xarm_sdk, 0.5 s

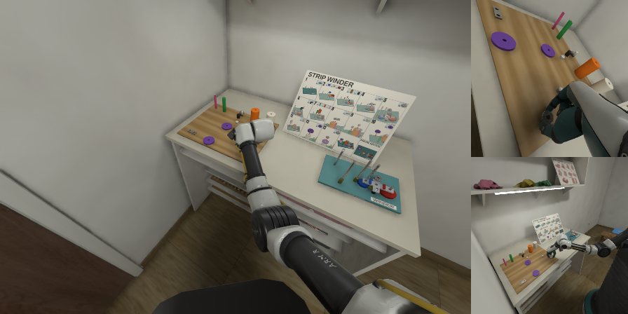R 674 -158 24, 0 0 -100, 100 1 0, 10, tips 15 29 124, 15 65 125, 6 44 71, -10 40 63, -21 39 57. Base. Head -8 43. Camera 102 -14 598, 68 -10 -72, -14 -99 1
arm.set_servo_cartesian([673.7, -157.6, 23.6, -179.8, 0.0, 90.5])
arm.set_gripper_position(90)
arm.move_thumb(15.0, 29.3, 124.4)
arm.move_index(15.0, 64.8, 125.4)
arm.move_middle(6.1, 44.2, 71.2)
arm.move_ring(-10.2, 39.8, 63.1)
arm.move_little(-21.1, 39.0, 57.0)
base.move(0.0, 0.0, 0.0)
head.move(-8.1, 43.1)

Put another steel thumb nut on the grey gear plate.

arm.set_servo_cartesian([670.2, -166.9, 55.8, -179.8, 0.0, 90.5])
arm.set_gripper_position(0)
arm.move_thumb(15.6, 41.5, 121.4)
arm.move_index(16.2, 54.2, 122.7)
arm.move_middle(6.2, 44.3, 66.2)
arm.move_ring(-10.1, 40.9, 57.8)
arm.move_little(-20.9, 39.7, 53.3)
base.move(0.0, -0.1, 0.0)
